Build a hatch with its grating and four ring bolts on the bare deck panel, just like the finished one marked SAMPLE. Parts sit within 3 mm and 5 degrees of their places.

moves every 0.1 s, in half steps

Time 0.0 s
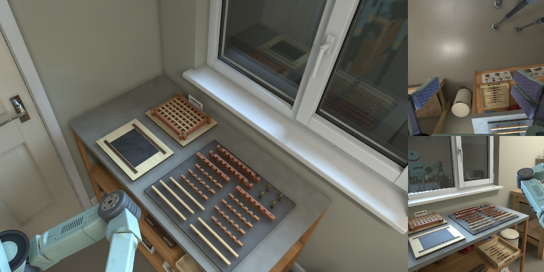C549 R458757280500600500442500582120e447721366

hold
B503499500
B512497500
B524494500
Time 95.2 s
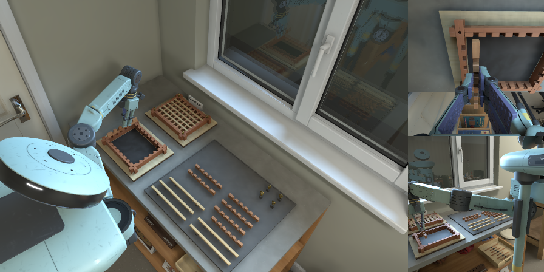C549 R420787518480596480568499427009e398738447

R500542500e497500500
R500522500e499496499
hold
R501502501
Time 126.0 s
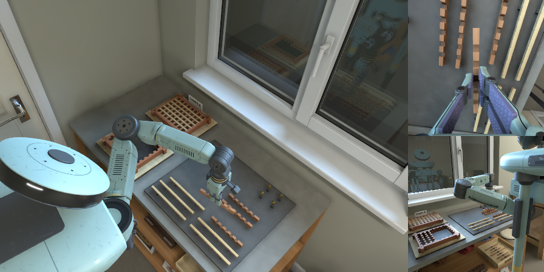C549 R521789421501600500442500418009e440733455

R419500572500462503500e398506497
R417500570500462503500
R417500573500462503500
R420502570500464503500
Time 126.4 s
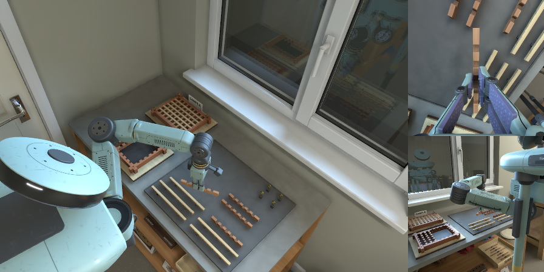C549 R506788434500600500463500407009e418734453

R420502570500464500500
R419500572500464500500
R419500572500464503500
R419500572500462503500
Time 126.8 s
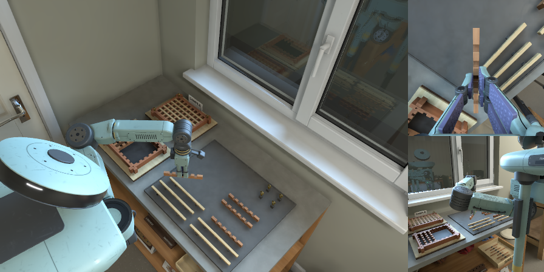C549 R487789451500600499492499400009e399736447

R418500569500464503500e435486458
R419500572501464501500e444484458
R419500572501464501500
R420500570501464501500
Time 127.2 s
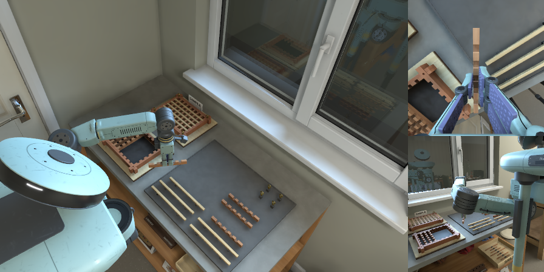C549 R472789464499600499516499401009e386735439

R419500572500462503500
R417500573500462503500
R419500572501462501500
R420500570501464501500
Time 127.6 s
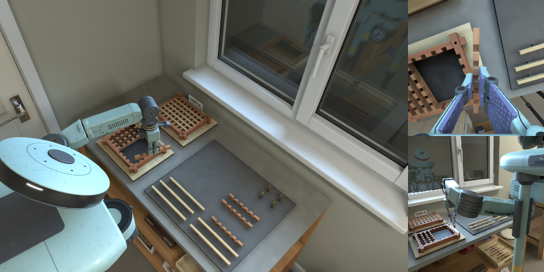C549 R453789481499600498545499411009e379735433

R419502572501464501500
R420504570501466501500
R424510566503470503500
R430514563501476501500
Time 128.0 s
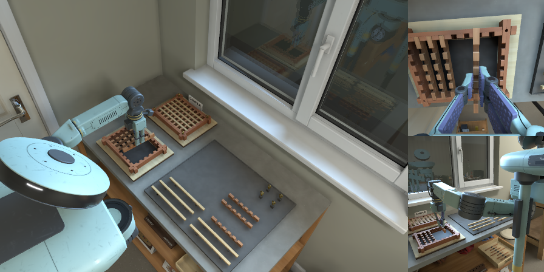C549 R438790494499600498563499423009e376736431

R449522545501486501500
R470524526501494501500
R489520512
R499510504
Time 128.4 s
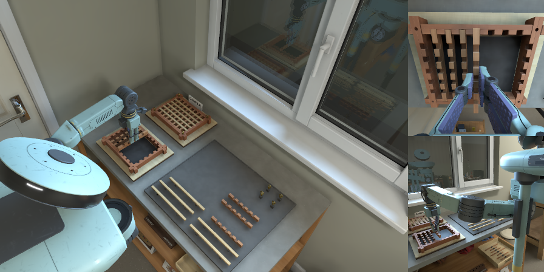C549 R430794501498600498568500427009e376739431

hold
R501502499
hold
hold
hold
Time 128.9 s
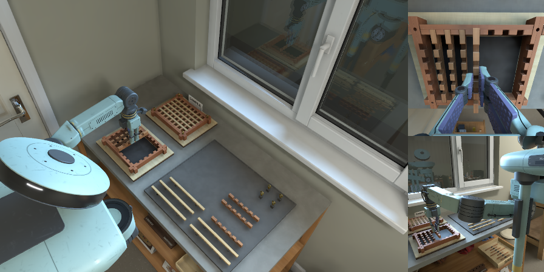C549 R430795501498600498568500427009e376739431

R500504500
R499508499
R499510499
R500508500
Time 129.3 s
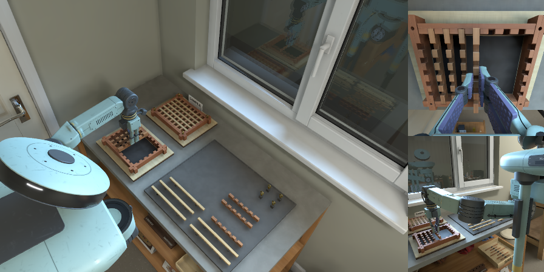C549 R430796501498600498568500427009e375740431

R501506501
R501504501
R501504501501500499500
R500504500503500497500
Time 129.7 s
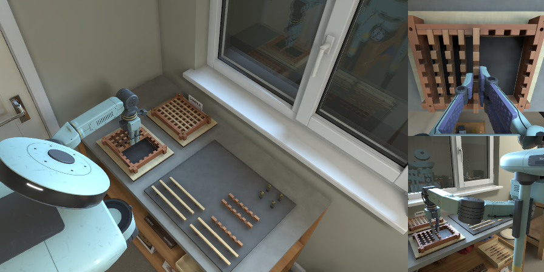C549 R430797501499600499568500427009e375741431

R500506500503500497500
R499508499
R499510499
R500512500
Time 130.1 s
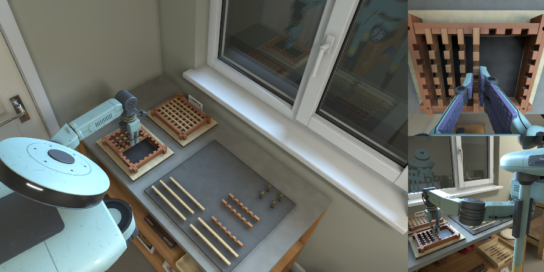C549 R430799501500600500568500427009e374742430

R500512500
R500510500
R500510500
R500510500
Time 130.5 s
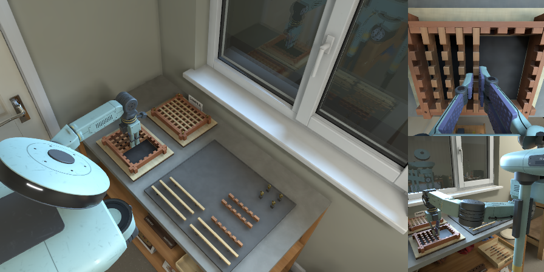C549 R430802501500600500568500427009e374743430

hold
hold
R500504500500500500510
R500504500500500500505
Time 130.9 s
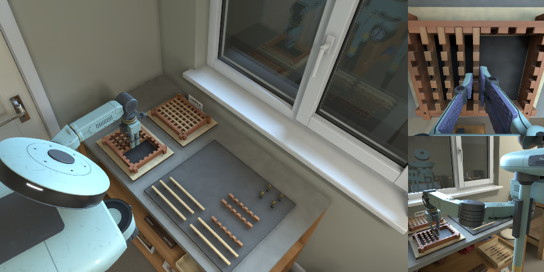C549 R430802501500600500568500427011e374743430

hold
hold
R501490499
R501476499
